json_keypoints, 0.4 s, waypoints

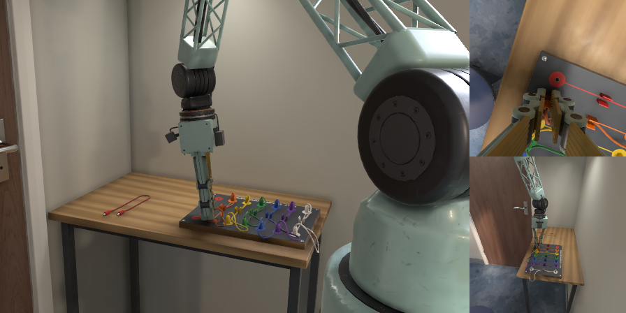R 514 -491 845, -15 3 -99, 25 -97 -6, 9. Base. Camera 85 531 1284, 32 -91 -25, -94 -34 3
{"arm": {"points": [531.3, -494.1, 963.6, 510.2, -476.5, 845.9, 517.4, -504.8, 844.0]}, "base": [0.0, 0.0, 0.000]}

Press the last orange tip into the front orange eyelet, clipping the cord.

{"arm": {"points": [531.3, -492.6, 963.6, 508.8, -469.6, 846.3, 518.9, -508.8, 843.7]}}
